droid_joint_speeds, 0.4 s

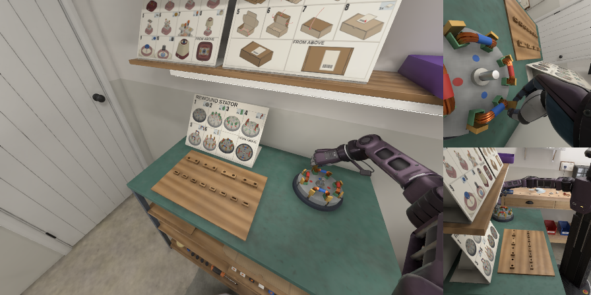R joints 70 68 -76 52 125 -64 -116, 530 -480 944, 43 -18 -89, 23 97 -9, 5, tips 12 26 104, 13 51 105, 5 37 56, -8 35 50, -18 35 45. Torso joints 686. Base. Head -7 39. Camera 136 -15 1418, 77 -10 -63, -13 -99 0

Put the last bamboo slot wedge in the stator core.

[-0.11, -0.08, 0.08, -0.23, 0.17, -0.07, -0.20, 1.00, 0.004, 0.000, 0.002, 0.000, 0.000, 0.000, 0.000, 0.000, 0.000, 0.000, 0.000, 0.000, 0.000, 0.000, 0.000, 0.000, 0.000, 0.000, 0.000, 0.00, 0.00]
